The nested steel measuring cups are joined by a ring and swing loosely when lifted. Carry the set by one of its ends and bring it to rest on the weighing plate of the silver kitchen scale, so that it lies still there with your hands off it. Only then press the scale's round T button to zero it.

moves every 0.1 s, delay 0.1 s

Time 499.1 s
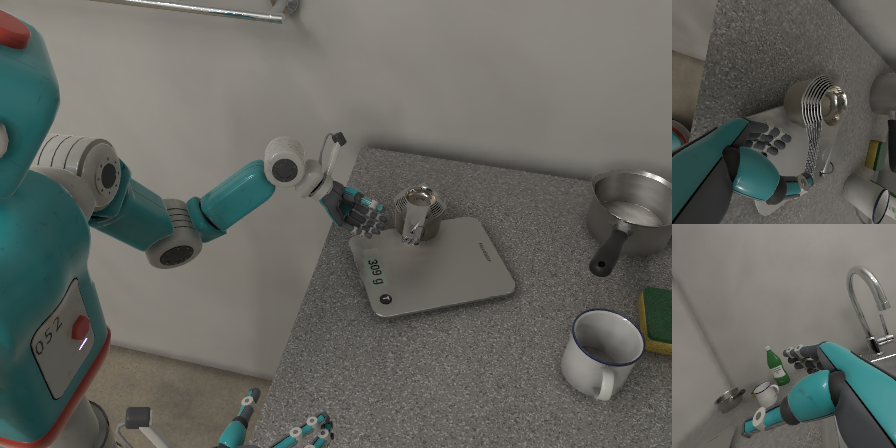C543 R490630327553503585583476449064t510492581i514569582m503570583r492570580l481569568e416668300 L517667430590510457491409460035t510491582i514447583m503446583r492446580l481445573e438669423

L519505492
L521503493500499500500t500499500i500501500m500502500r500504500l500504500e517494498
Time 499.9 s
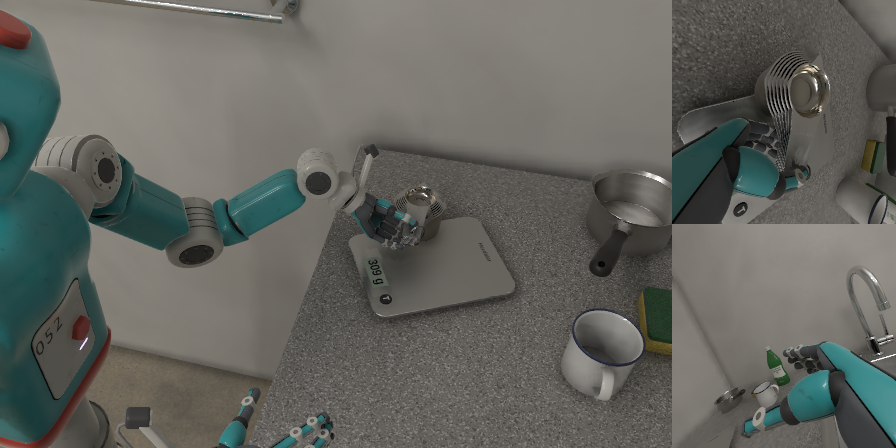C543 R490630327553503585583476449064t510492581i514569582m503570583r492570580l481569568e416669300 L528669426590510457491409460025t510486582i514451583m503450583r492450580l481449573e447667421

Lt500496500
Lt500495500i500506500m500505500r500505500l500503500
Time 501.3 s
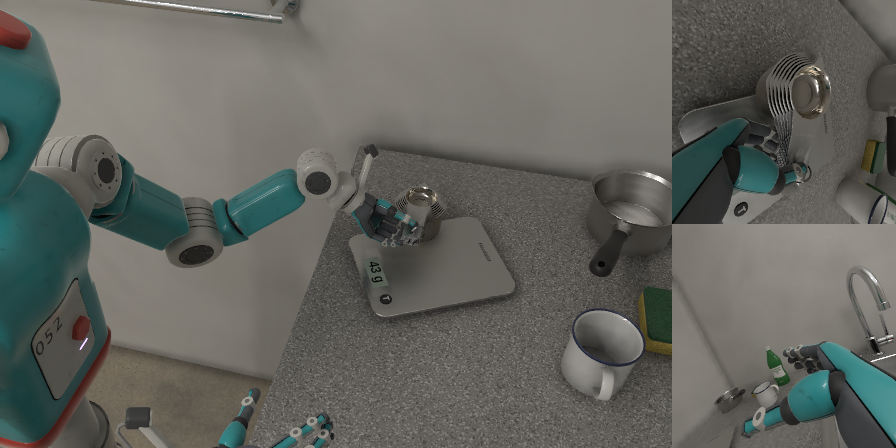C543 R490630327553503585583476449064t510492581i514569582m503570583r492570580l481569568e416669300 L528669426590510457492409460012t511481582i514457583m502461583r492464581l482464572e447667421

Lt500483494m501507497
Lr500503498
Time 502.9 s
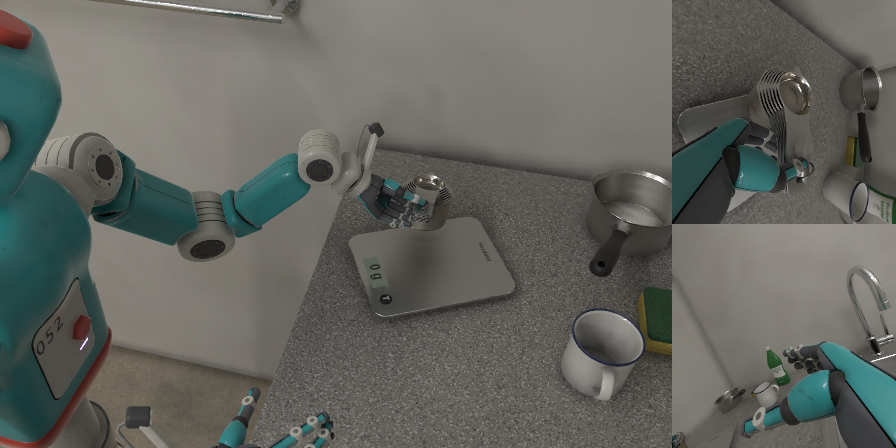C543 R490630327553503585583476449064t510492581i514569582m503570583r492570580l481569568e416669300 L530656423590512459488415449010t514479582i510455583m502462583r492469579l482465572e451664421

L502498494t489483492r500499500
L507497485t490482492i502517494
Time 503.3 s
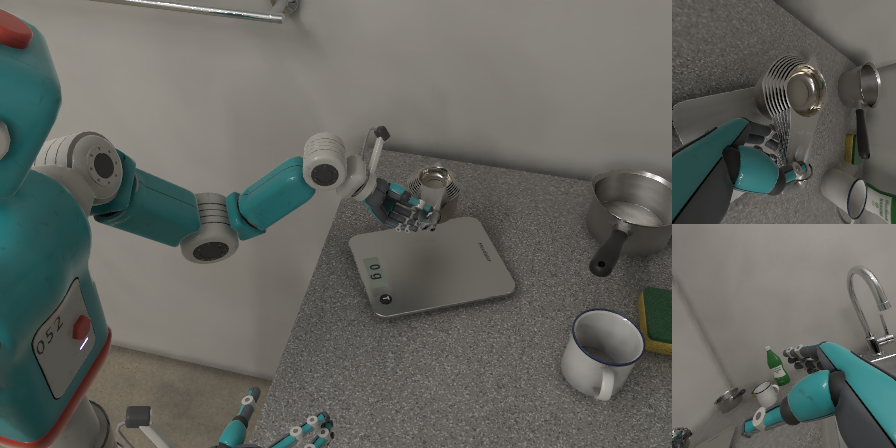C543 R490630327553503585583476449064t510492581i514569582m503570583r492570580l481569568e416669300 L533656419590513459488415448012t511480582i514456583m503461583r492466580l482465572e453663419

L511517481
L506520488
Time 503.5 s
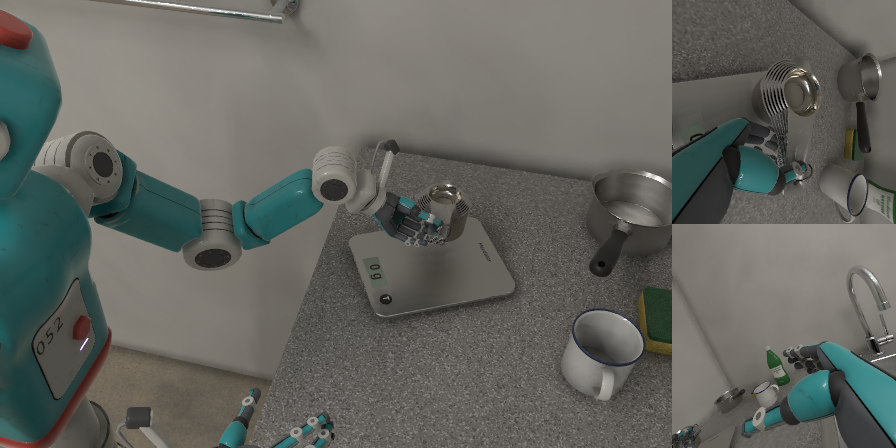C543 R490630327553503585583476449064t510492581i514569582m503570583r492570580l481569568e416669300 L536659414590513459488415448012t511480582i512456583m503461583r491467580l482465572e455664416

L501519494499500501500t492481492i501517494r501503499
L498514498495500502500
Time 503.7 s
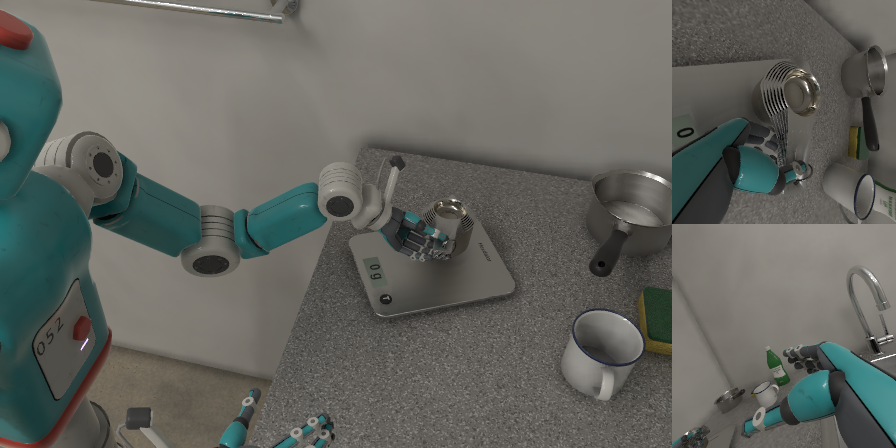C543 R490630327553503585583476449064t510492581i514569582m503570583r492570580l481569568e416669300 L537665412590513459489415449012t511480582i512456583m503461583r491467580l482465572e454665413

L498510500492500502500
L499508500491500501500
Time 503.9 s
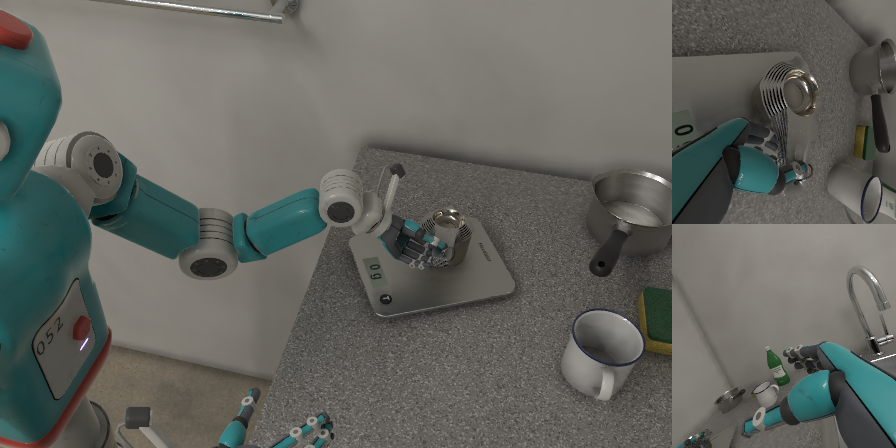C543 R490630327553503585583476449064t510492581i514569582m503570583r492570580l481569568e416669300 L537667412590512458490412453012t511480582i511456583m503461583r492467580l482465572e454665413

L499506500493500501500t496490497i502509498m500504499r500502499
Lt501499500i500499500m500500501r500501500
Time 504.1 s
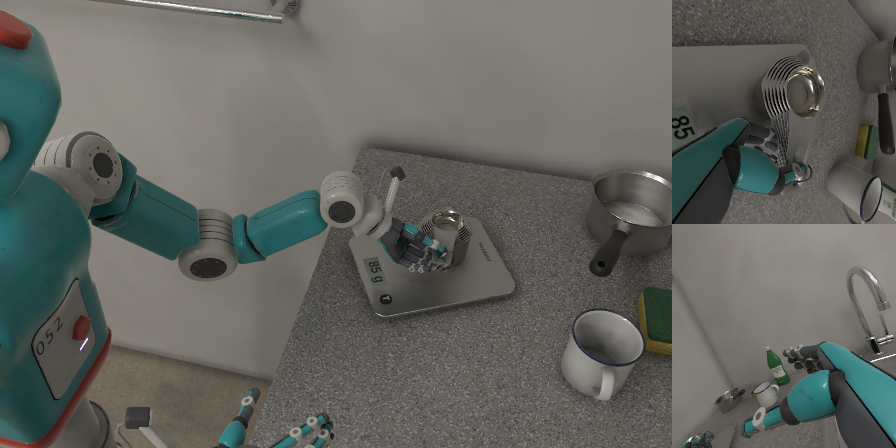C543 R490630327553503585583476449064t510492581i514569582m503570583r492570580l481569568e416669300 L537668412590510457491409459012t510481582i512457583m503461583r492466580l482465572e454665413

Lt502501500i499496500m500498500r500499499l500498500
Lt501503499i498494499m500496499r500496500l500495500
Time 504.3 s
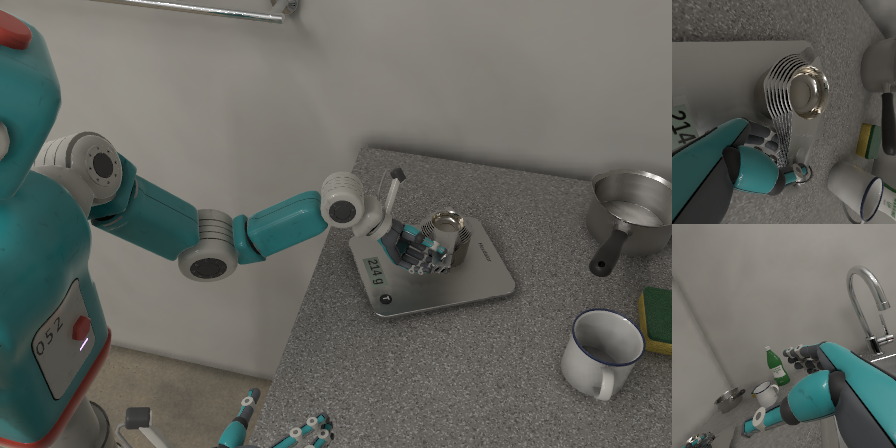C543 R490630327553503585583476449064t510492581i514569582m503570583r492570580l481569568e416669300 L537669412590510457491409460014t511483583i512456583m503461584r491466581l482465572e454665413

Lt500509499i499490499m500488498r500486500l500487500
Lt499509500i501492500m500484499r500479499l500484500
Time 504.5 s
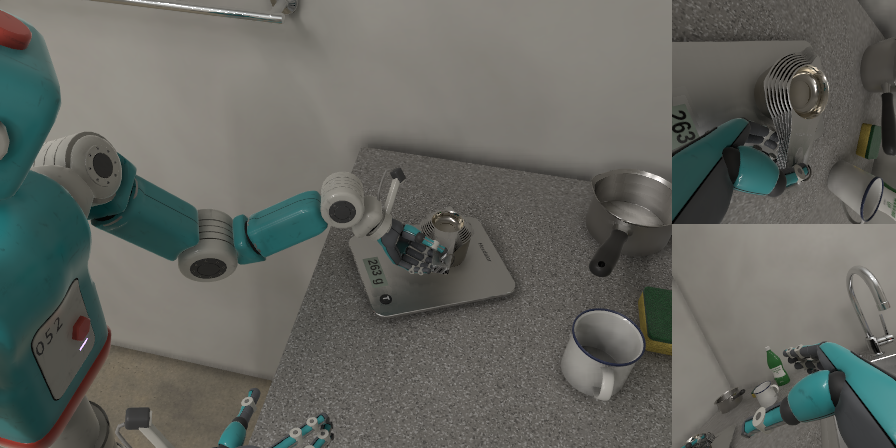C543 R490630327553503585583476449064t510492581i514569582m503570583r492570580l481569568e416669300 L537669412590510457491409460023t511486582i511451583m502456583r491460581l481459572e454665413

Lm500490500r501486499l500488500
Li502499500m500497500r501494500l501493500
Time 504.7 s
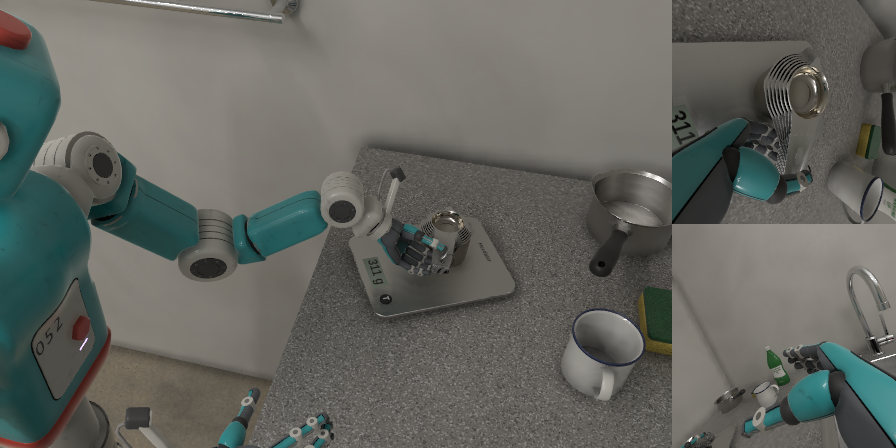C543 R490630327553503585583476449064t510492581i514569582m503570583r492570580l481569568e416669300 L537669412590510457491409460034t511490582i512446583m502447583r491449580l481450572e454665413

Ll500497500
Ll500498500
hold
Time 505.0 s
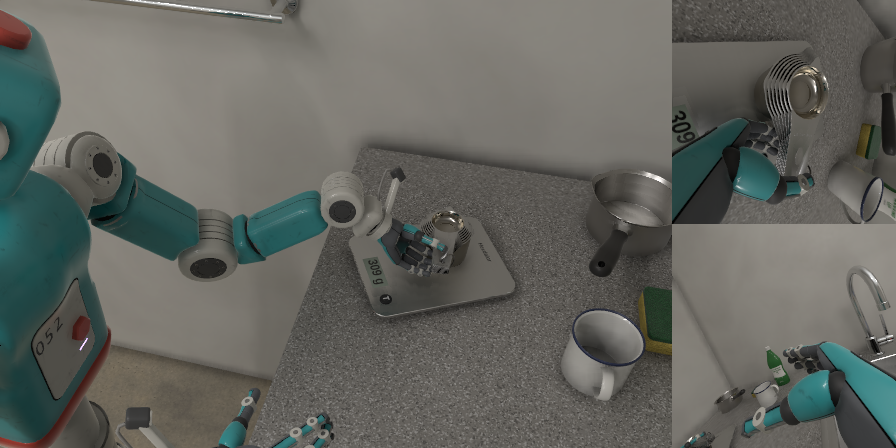C543 R490630327553503585583476449064t510492581i514569582m503570583r492570580l481569568e416669300 L537669412590510457491409460036t510492582i513446583m502446582r492446580l482445572e454665413

hold
L486500502e491504506
L476500505501500500500t500494500i501506500m500506500r500505500l500506500
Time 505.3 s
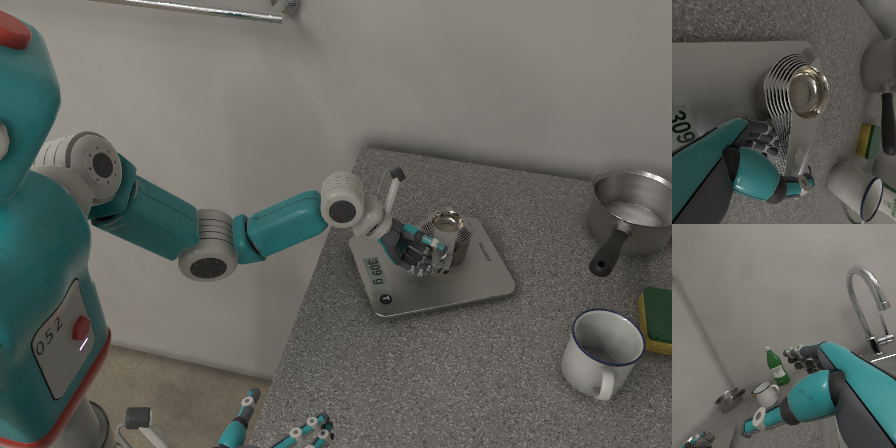C543 R490630327553503585583476449064t510492581i514569582m503570583r492570580l481569568e416669300 L537669412590510457491409460036t510492582i513446583m502446582r492446580l482445572e454665413

L477499504506502500500t500497500i501501500m500501500
L485498502512505500500t500490499i500505500m500502500r500505500l500505500
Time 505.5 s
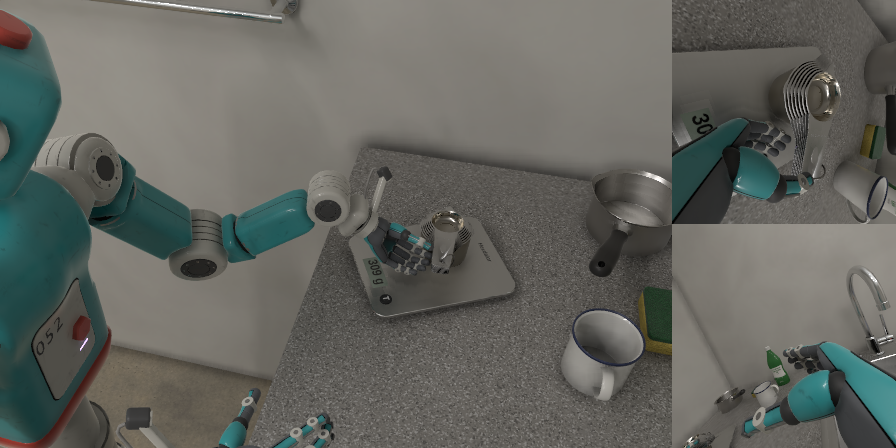C543 R490630327553503585583476449064t510492581i514569582m503570583r492570580l481569568e416668300 L531669413590511457491409458030t510490582i514449583m502449583r492449581l481448572e450667415

L490499500516506501500t500495500i500505500m500505500r500505500l500505500
L492499499517506501500t500496500m500505500r500505500
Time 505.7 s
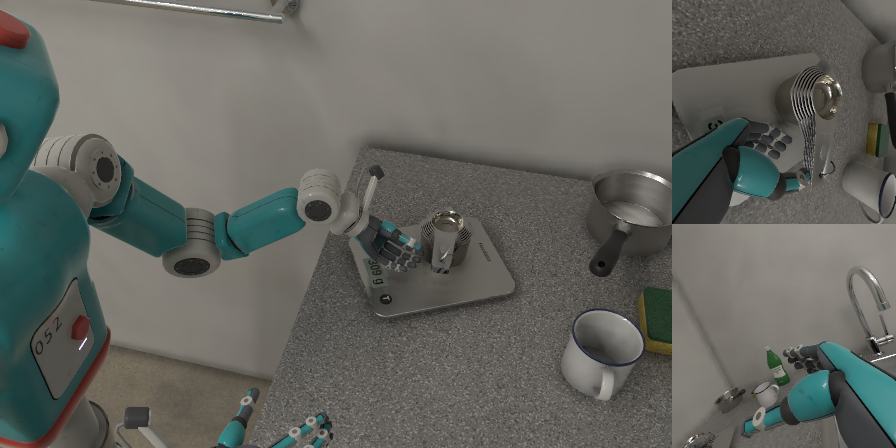C543 R489630327553503585583476449064t510492581i514569582m503570583r492570580l481569568e416668300 L529669414588516455489414450025t510485582i514451583m502449583r492452581l481451572e447668417

L492499498518507500500t500497500i500505500m500505500
L492499498518507500500t500496499i500502500m500501500
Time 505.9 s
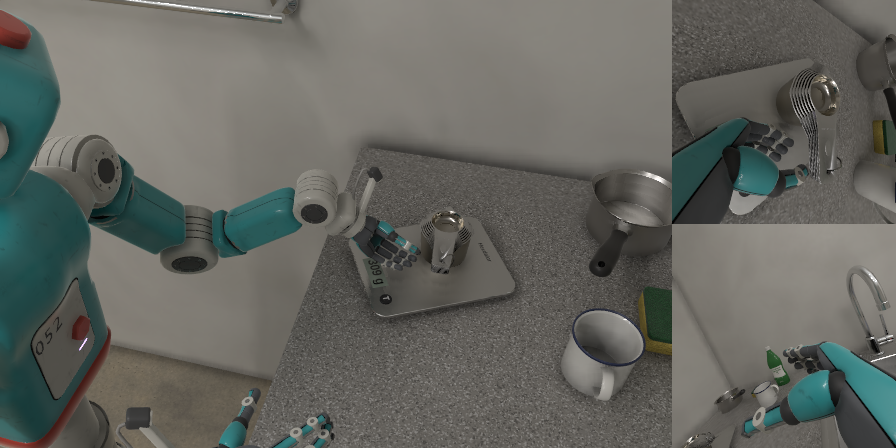C543 R490630327553503585583476449064t510492581i514569582m503570583r492570580l481569568e416668300 L527669413585523453487423437019t510483582i514455583m502454583r492456581l481454572e446668419

L492499497518507500500t501488496i500506498m500503499
L493499497518506500500t500497499i500502499m500501499
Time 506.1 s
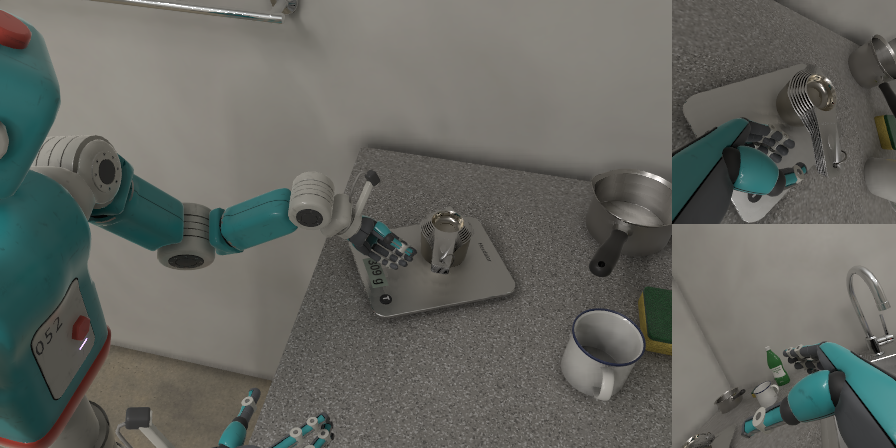C543 R490630327553503585583476449064t510492581i514569582m503570583r492570580l481569568e416668300 L525669413583530452483432429013t511478581i514457582m502455582r492456580l481454572e445668420

L494499496518506500500t500492498i500505499m500503499
L494499495518507501500t499503502i500499501m500500501
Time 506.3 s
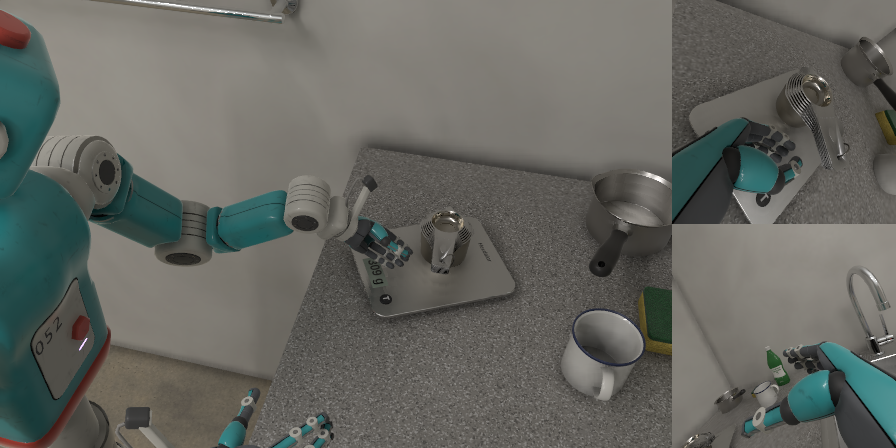C543 R490630327553503585583476449064t510492581i514569582m503570583r492570580l481569568e416668300 L524669412581536453480442421008t511475580i514459582m502456582r492456580l481455572e444668421

L494499495518507501500t500494499i500503500m500502500e499496508
L494499494517507500500t499507502i500497501m500500501e499496508
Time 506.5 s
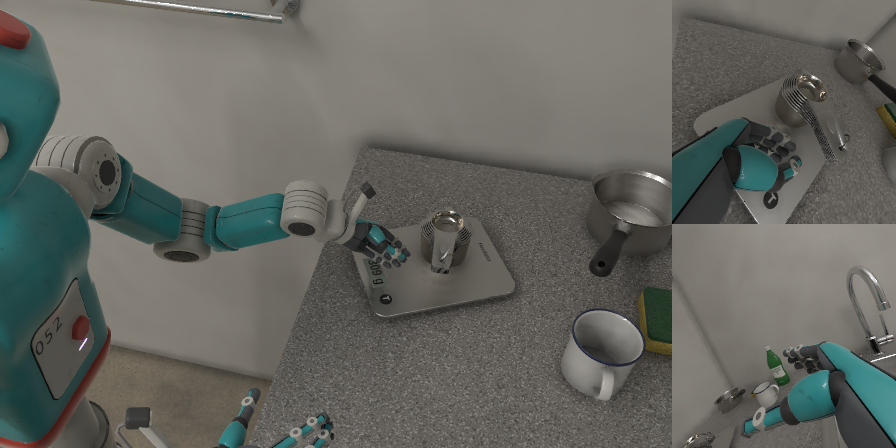C543 R490630327553503585583476449064t510492581i514569582m503570583r492570580l481569568e416668300 L523669411578541454477450416008t510475581i514459582m502457582r492456580l481455572e444667422

L494500494517506500500
L494500494518506500500
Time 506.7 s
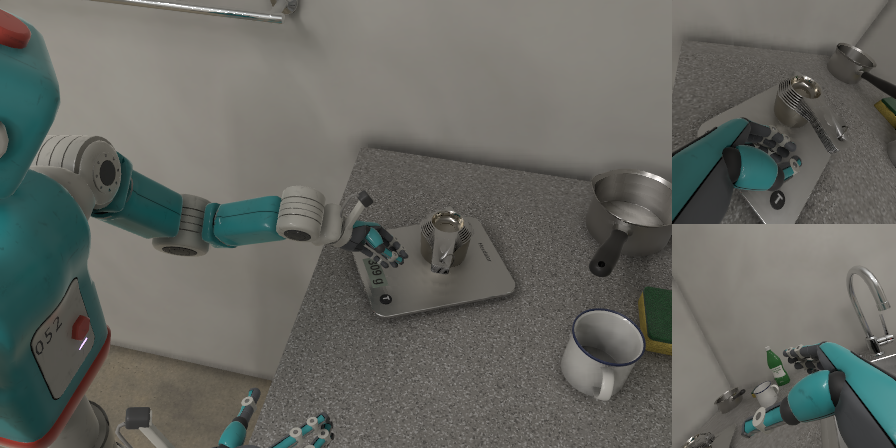C543 R490630327553503585583476449064t510492581i514569582m503570583r492570580l481569568e416668300 L522670410576548456472464411011t510478582i514458583m502457583r492456580l481455572e443666424

L494500494518507500500
L495500493518507500500
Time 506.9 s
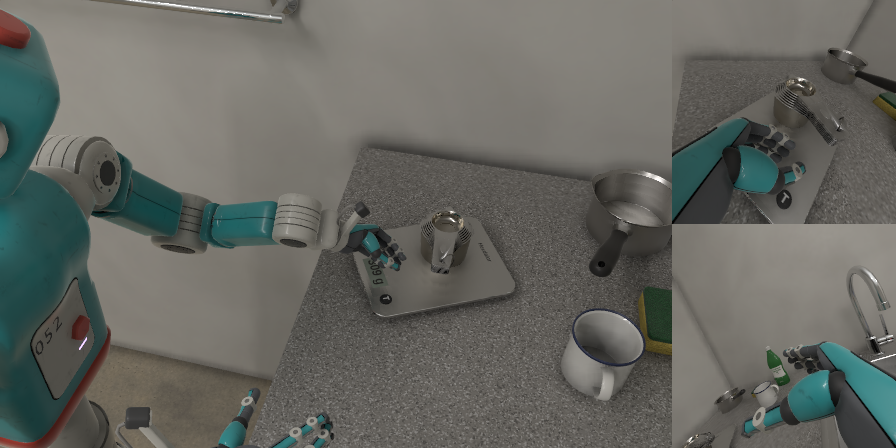C543 R490630327553503585583476449064t510492581i514569582m503570583r492570580l481569568e416668300 L521670409574553459469473409014t509481582i514457583m502457583r492456580l481455572e443666425

L495500493518507500500
L495500493518507500500
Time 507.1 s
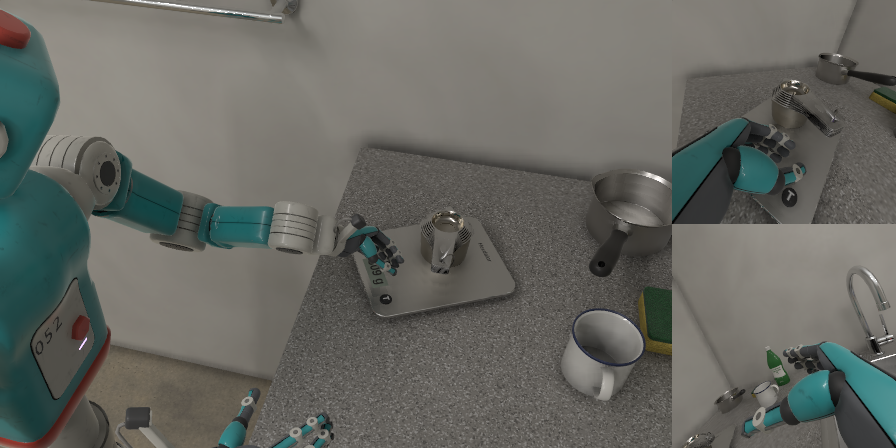C543 R490630327553503585583476449064t510492581i514569582m503570583r492570580l481569568e416668300 L520670408572558462464485408014t509481582i514457583m502457583r492456580l481455572e443666426

L494500494518506501500
L494501494518506501500
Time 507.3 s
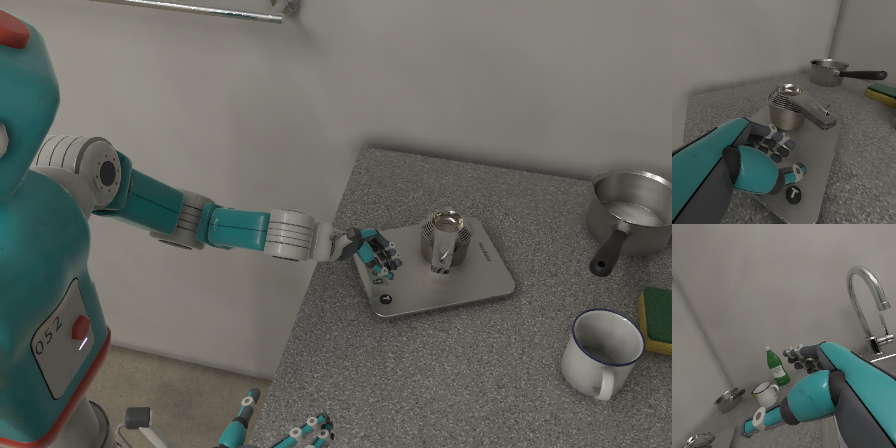C543 R490630327553503585583476449064t510492581i514569582m503570583r492570580l481569568e416668300 L519671406570563467459497409014t509481582i514457583m502457583r492456580l481455572e443665426

L495502494517507500500e503496504
L495502494517507500500e503496504
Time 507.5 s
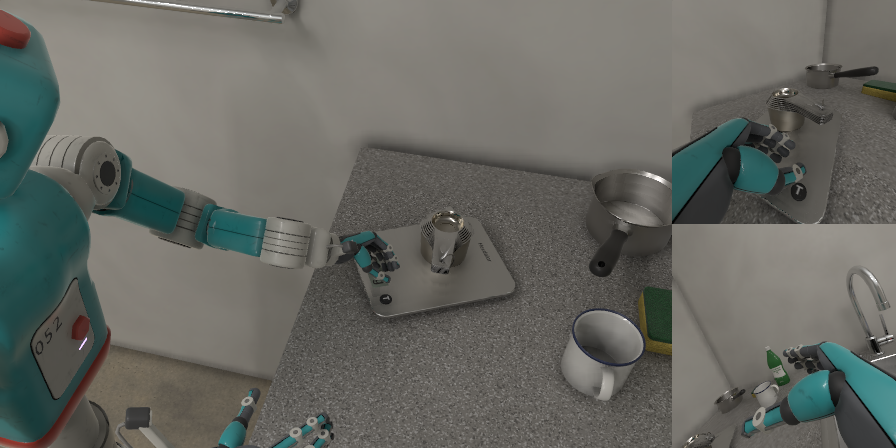C543 R490630327553503585583476449064t510492581i514569582m503570583r492570580l481569568e416668300 L518671405568568473454511412014t509481582i514457583m502457583r492456580l481455572e443665427

L496502495517506500500e503497502
L496503496515505500500e502498501
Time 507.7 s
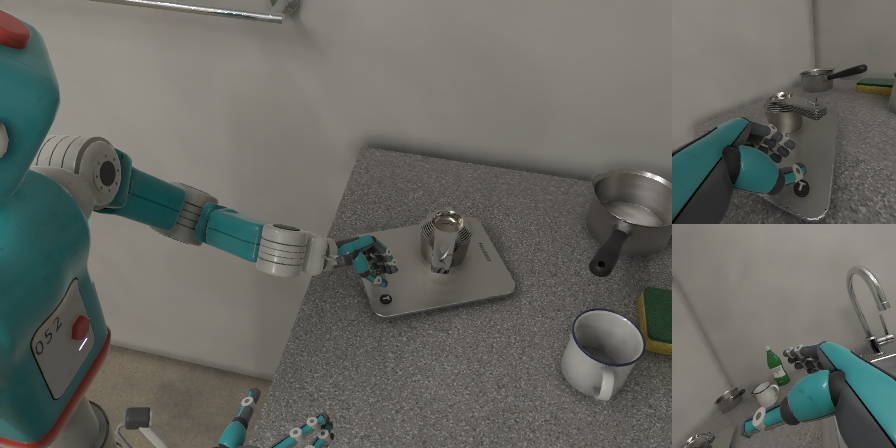C543 R490630327553503585583476449064t510492581i514569582m503570583r492570580l481569568e416668300 L518672404568570477451520415014t509481582i514457583m502457583r492456580l481455572e444664428

L497504497513505500500
L498504498512504500500
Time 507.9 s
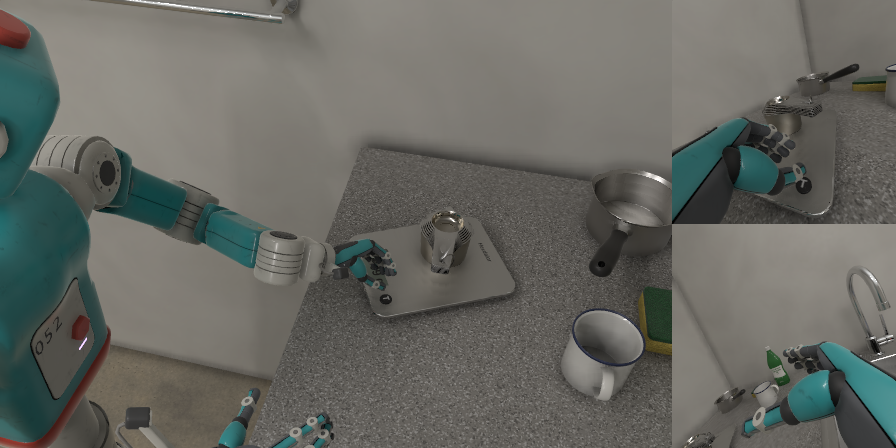C543 R490630327553503585583476449064t510492581i514569582m503570583r492570580l481569568e416668300 L517673404567572483448529420014t509481582i514457583m502457583r492456580l481455572e444664428

L498504498509503500500
L498505499507503500500
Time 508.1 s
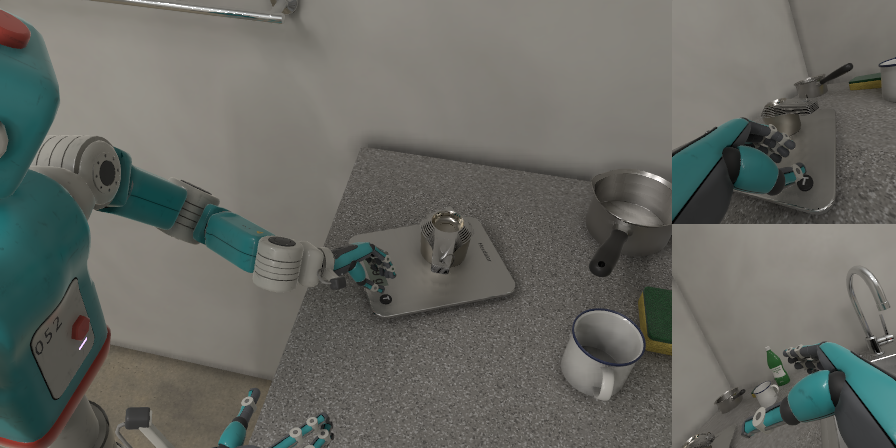C543 R490630327553503585583476449064t510492581i514569582m503570583r492570580l481569568e416668300 L517674403566574487445536424014t509481582i514457583m502457583r492456580l481455572e444664429

hold
hold
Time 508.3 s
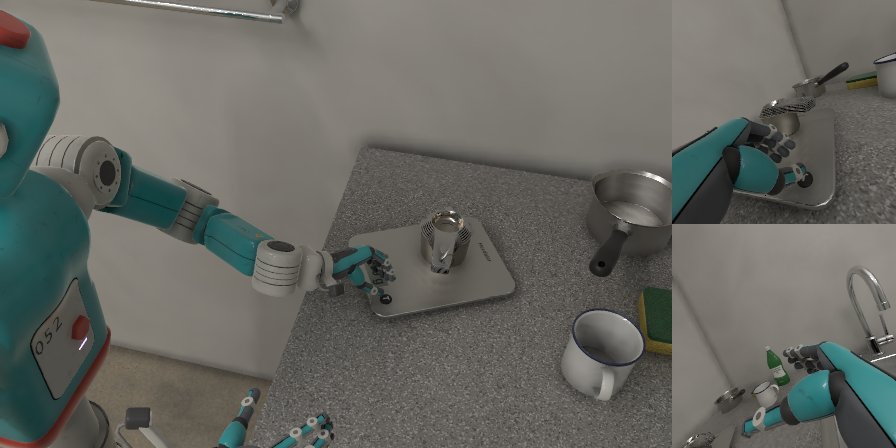C543 R490630327553503585583476449064t510492581i514569582m503570583r492570580l481569568e416668300 L517675403566574489444538427014t509481582i514457583m502457583r492456580l481455572e444663429

hold
Lt503499500i500497500m500499500
Lt519491498i501483500m500492502r500497501
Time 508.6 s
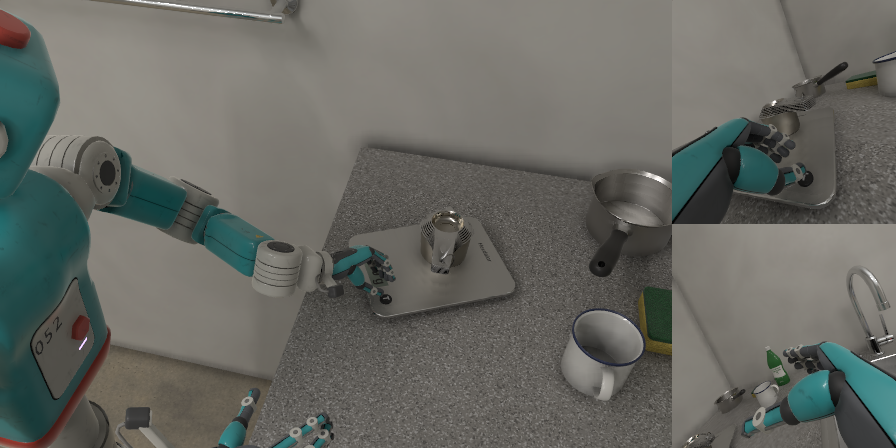C543 R490630327553503585583476449064t510492581i514569582m503570583r492570580l481569568e416668300 L517675403566574489444538426014t510481582i514457583m502457583r492456580l481455572e444663429

Lt531479490i502467495m500470502r499482501l498494500
Lt530468479i503459486m500458495r497463495l495481496
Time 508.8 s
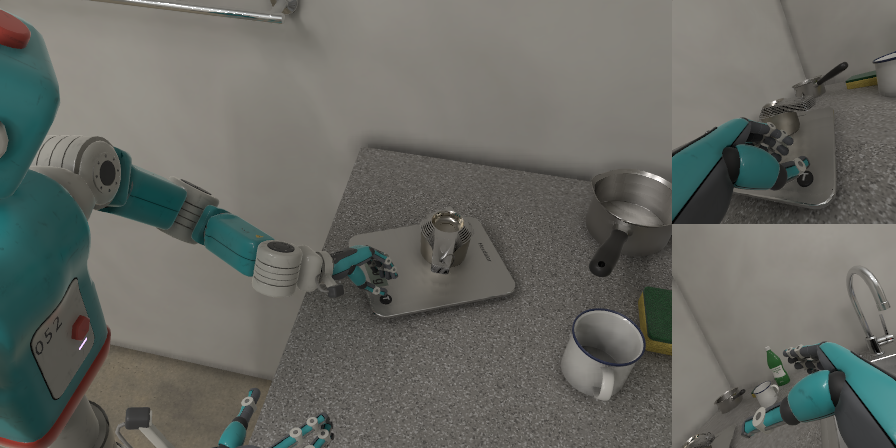C543 R490630327553503585583476449064t510492581i514569582m503570583r492570580l481569568e416668300 L517675403566574489444538426021t529473580i515439583m502445586r492450582l481453572e444663429

Lt513463472i502469484m501456484r497457485l493473491
Lt496469476i501484489m501473485r498471486l494475488
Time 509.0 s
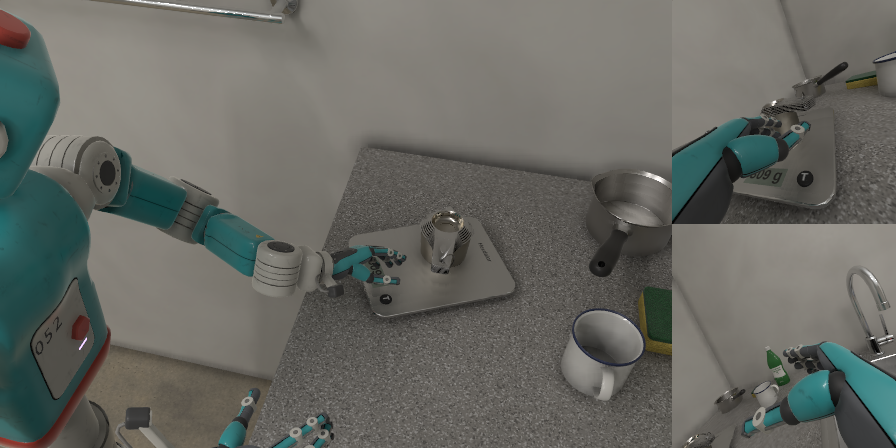C543 R490630327553503585583476449064t510492581i514569582m503570583r492570580l481569568e416668300 L517675403566574489444538426027t545456568i517418575m502420583r490428580l478442571e444663429

Lt491481485i501494495l497484488
Lt495493494i499500501m500498498
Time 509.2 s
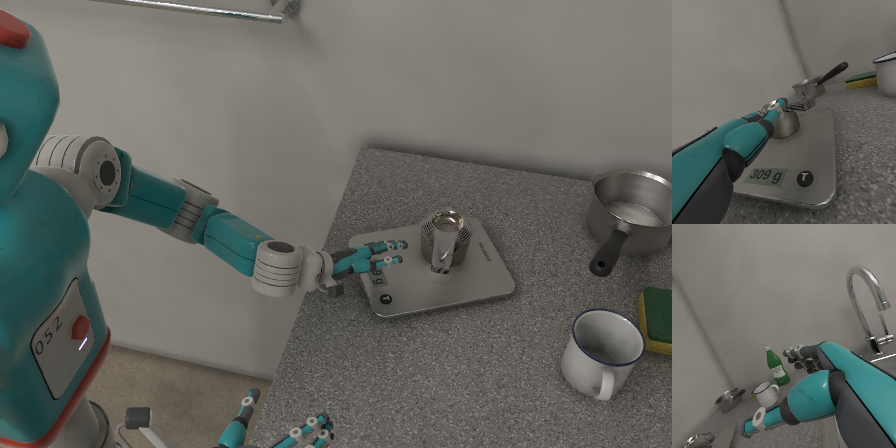C543 R490630327553503585583476449064t510492581i514569582m503570583r492570580l481569568e416668300 L517675403566574489444538426020t542436552i517409568m503403572r489409569l474424562e444663429

Lt498503503i496513510m499514509r500505504l501499498
Lt497514509i494535517m499545511r501529512l502513507
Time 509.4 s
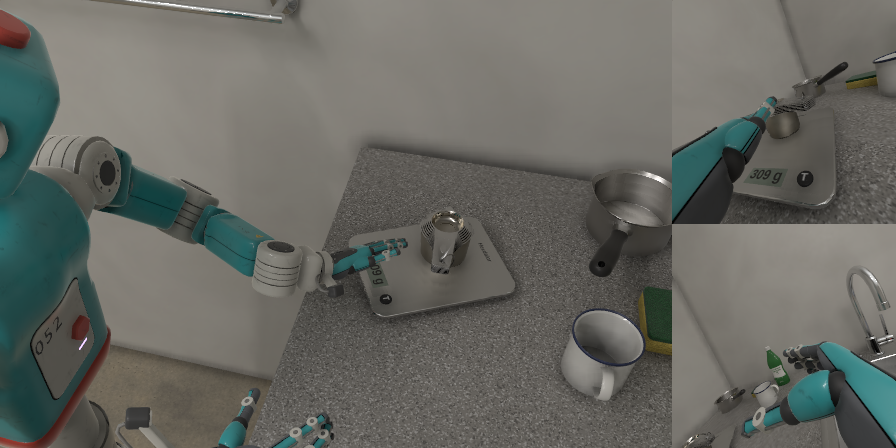C543 R490630327553503585583476449064t510492581i514569582m503570583r492570580l481569568e416668300 L517675403566574489444538426016t539432549i517409569m503403571r489408568l474422559e444663429

Lt490523509i495548513m501563489r504557499l507540506
Lt481529502i498544504m502550471r504556474l510550487
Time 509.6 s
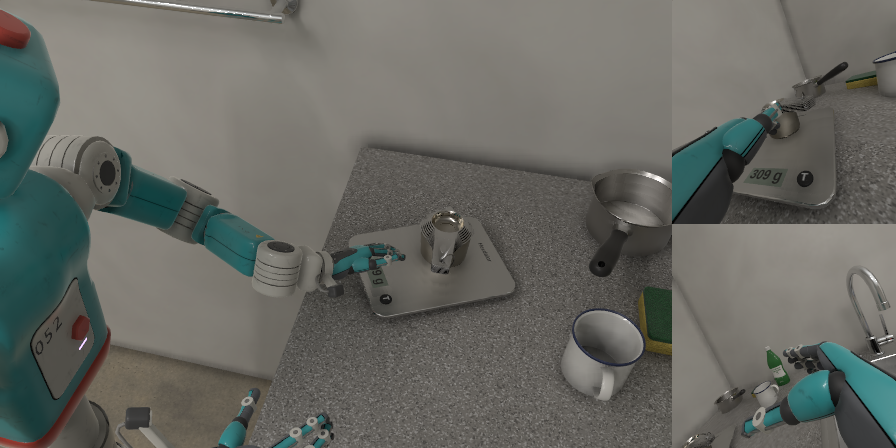C543 R490630327553503585583476449064t510492581i514569582m503570583r492570580l481569568e416668300 L517675403566574489444538426000t534445558i511441584m501449580r491441579l477440569e444663429

Lt481524497i500528498m503523471r503533467l507535473
Lt486517496i501512498m501505487r501509479l506513477
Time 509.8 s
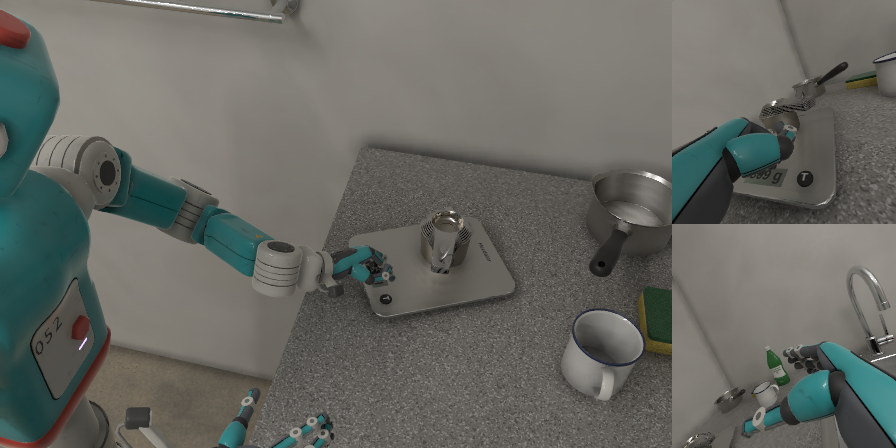C543 R490630327553503585583476449064t510492581i514569582m503570583r492570580l481569568e416668300 L517675403566574489444538426000t525458557i511461584m504469559r493471559l481470558e444663429

Lt494507498i501505499m500501495
Lt497503498i500501500m500500497r500500496l501500496
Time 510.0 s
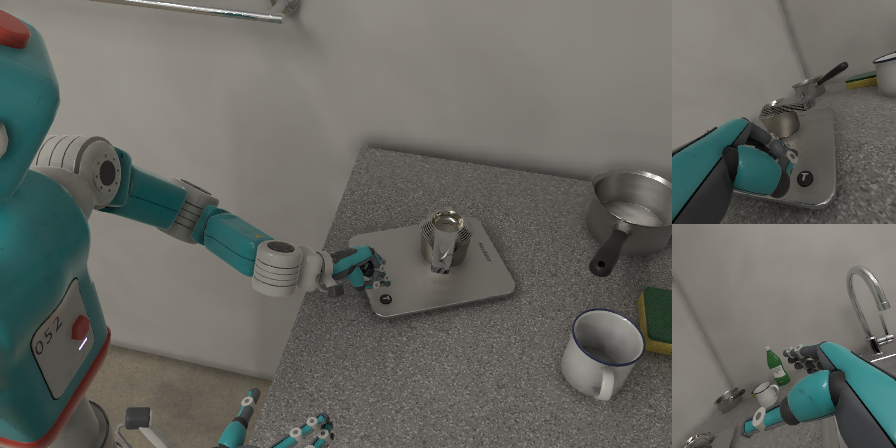C543 R490630327553503585583476449064t510492581i514569582m503570583r492570580l481569568e416668300 L517675403566574489444538426000t516469555i511466583m504471552r493474547l485475543e444663429

L499501500i500502499
L499503500t499501499l500499498
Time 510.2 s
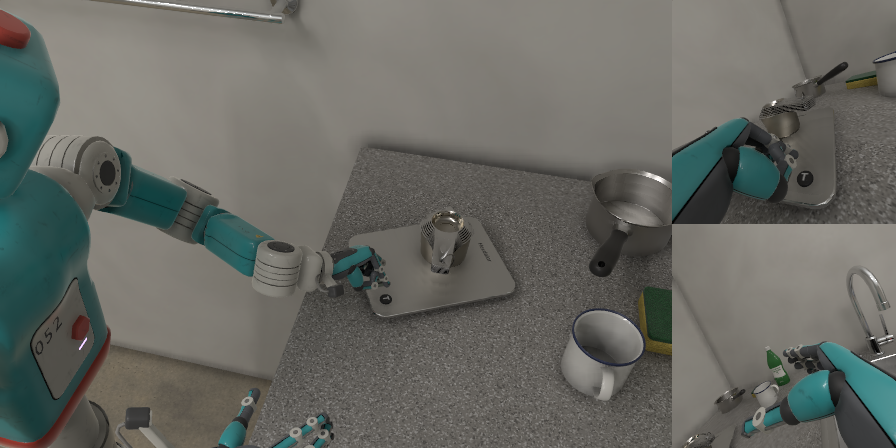C543 R490630327553503585583476449064t510492581i514569582m503570583r492570580l481569568e416668300 L517675403566574489444538426000t515470554i511467583m504471550r493474545l485475541e444663429

L499505500i500501500m500500499r500500499
L499505500500500501500
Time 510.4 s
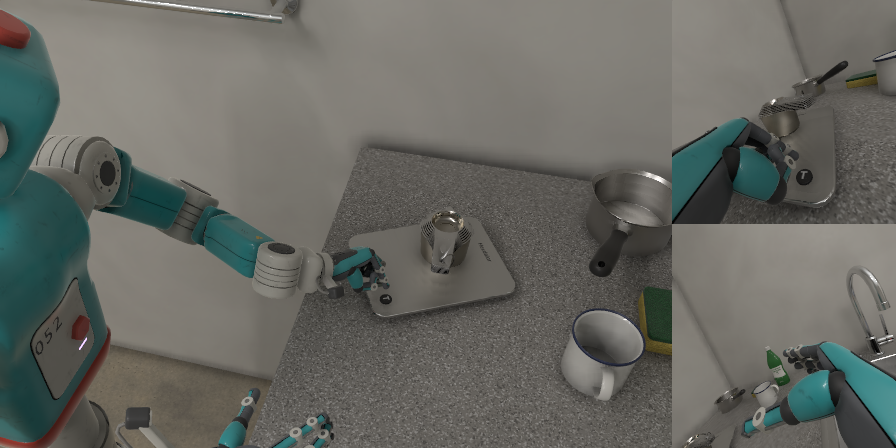C543 R490630327553503585583476449064t510492581i514569582m503570583r492570580l481569568e416668300 L517676403566574489444538426000t514471554i511468582m504471549r493474544l485474540e443664429

L499505500
L499505499
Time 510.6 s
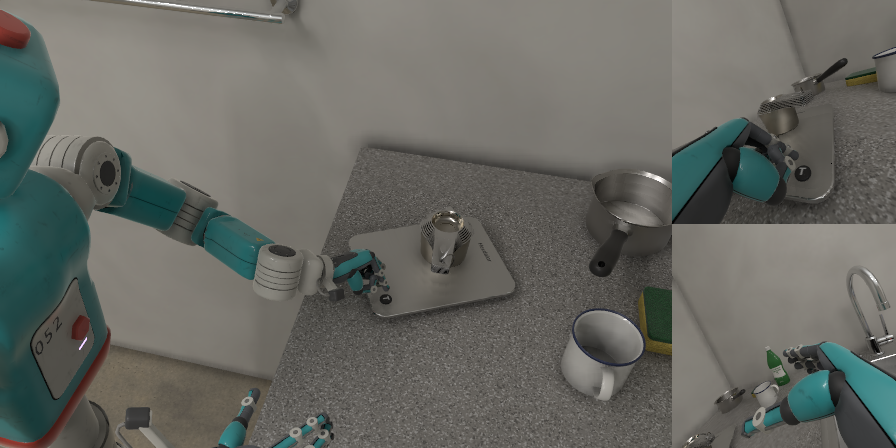C543 R490630327553503585583476449064t510492581i514569582m503570583r492570580l481569568e416668300 L517678403565575489444538426000t514471554i511468582m504471549r493474544l485474539e443664428

L499505499
L499505500
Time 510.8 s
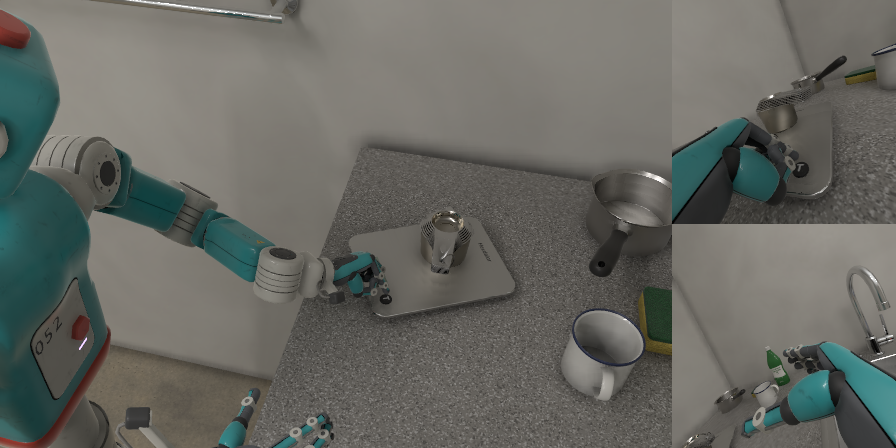C543 R490630327553503585583476449064t510492581i514569582m503570583r492570580l481569568e416668300 L517679403565575489444538426000t514471554i511468582m504471549r493474544l485474539e443664428

L499505501
L499504500
